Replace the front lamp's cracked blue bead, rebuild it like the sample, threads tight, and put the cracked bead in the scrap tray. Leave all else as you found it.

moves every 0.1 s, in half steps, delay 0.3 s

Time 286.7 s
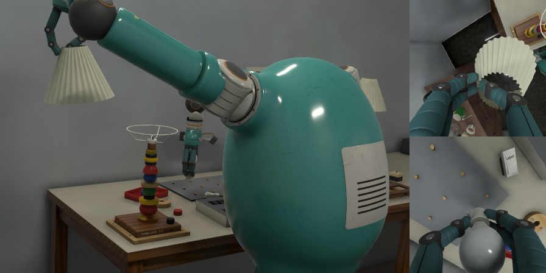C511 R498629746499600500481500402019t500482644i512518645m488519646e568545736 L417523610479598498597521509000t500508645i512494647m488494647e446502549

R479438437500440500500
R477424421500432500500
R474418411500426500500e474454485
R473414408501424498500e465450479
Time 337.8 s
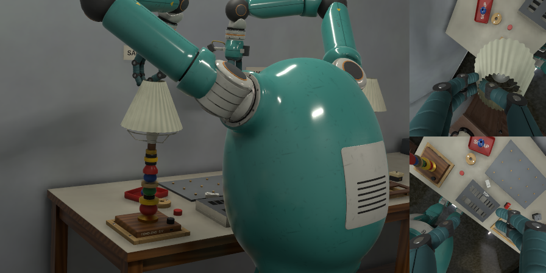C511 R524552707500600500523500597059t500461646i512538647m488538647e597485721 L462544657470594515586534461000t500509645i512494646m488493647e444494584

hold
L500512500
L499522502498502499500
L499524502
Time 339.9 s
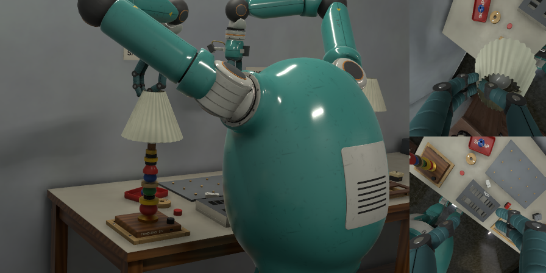C511 R524552706500600500523500597059t500461646i512538647m488538647e597485721 L463551657470594514585533460000t500507645i512494646m488494647e442497585

hold
hold
hold
hold
hold
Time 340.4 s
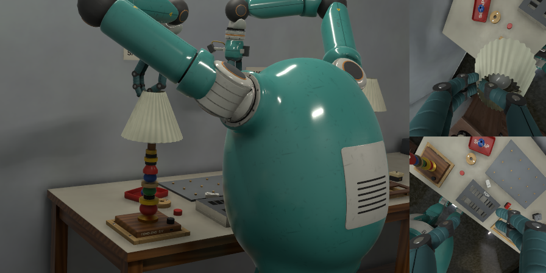C511 R524552706500600500523500597059t500461646i512538647m488538647e597485721 L463551657470594514585534460000t500507645i512494646m488494647e442497585

Lt500491496i500508497m500508497
Lt500497499i500503499m500503499
Lt500501500i500499500m500499500
Lt500502500i500498500m500498500
Lt500503500i500497500m500497500
Lt500504500i500496500m500496500
Lt500508500i500492500m500492500
Lt500506500
hold
Lt500501500
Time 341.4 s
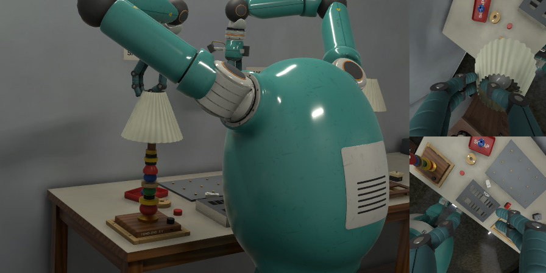C511 R524552707500600500523500597059t500461646i512538647m488538647e597485721 L463552657470594514585533460005t500512645i512490647m488490647e442497585

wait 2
L500498500
L504488498
L508476496
L508466496
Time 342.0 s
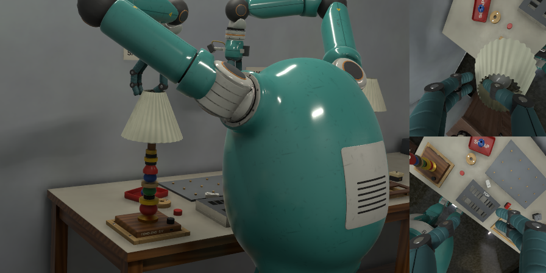C511 R524552706500600500523500597059t500461646i512538647m488538647e597485721 L463551657470594514585533460016t500517645i512484647m488484647e442497585

L506458495
L496446492
L482440484t500504500i500496500m500496500
L461454466t500512500i500487500m500488500
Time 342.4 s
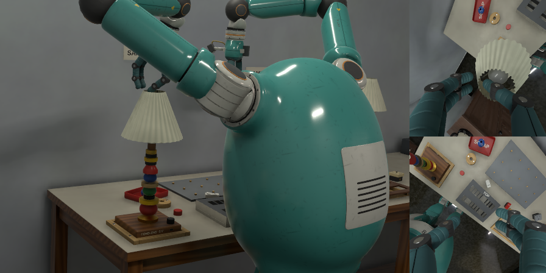C511 R524552706500600500523500597059t500461646i512538647m488538647e597485721 L464546657470594515585534460016t500517645i512484647m488484647e443495585

L439476448t500520500i500479500m500480500e492514430
L424488434t500523500i500476500m500477500e492524417
L418488429e498526412
L418488429e501530418
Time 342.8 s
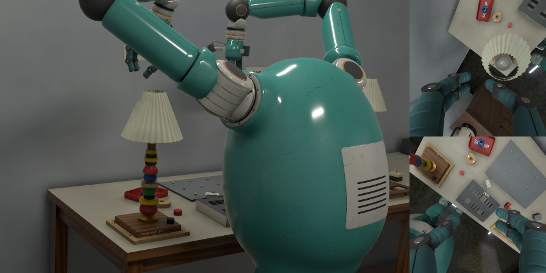C511 R524552707500600500523500597059t500461646i512538647m488538647e597485721 L458535651470594515585533460029t500524646i512478647m488478647e444494579

L423490436e504528431
L443488450
L461496466
L480498483
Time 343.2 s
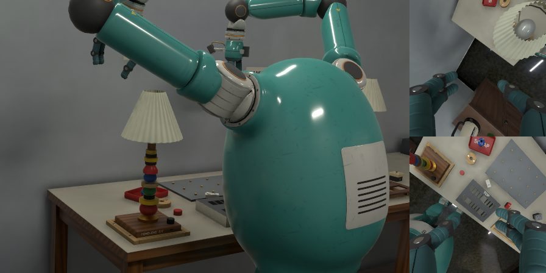C511 R524552706500600500523500597059t500461646i512538647m488538647e597485721 L441533636470594515585533460068t500543646i512458647m488458647e443500560

hold
L500500500
hold
hold
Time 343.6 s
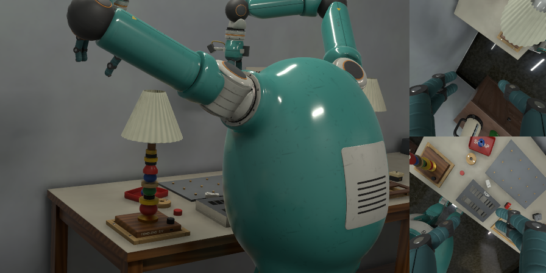C511 R524552706500600500523500597059t500461646i512538647m488538647e597484721 L434531629470594515585533460069t500544645i512457647m488458647e444503552

hold
hold
hold
hold
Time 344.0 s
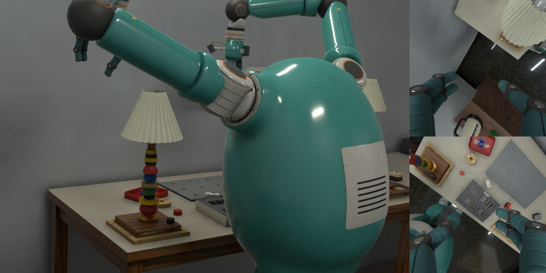C511 R524552706500600500523500597059t500461646i512538647m488538647e597484721 L434531629470594515585534460069t500544645i512457647m488458647e444503552

hold
hold
hold
hold
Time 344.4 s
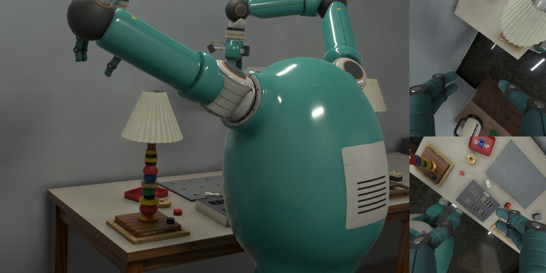C511 R524552706500600500523500597059t500461646i512538647m488538647e597484721 L434532629470594515585534460069t500544645i512457647m488458647e444503552

done
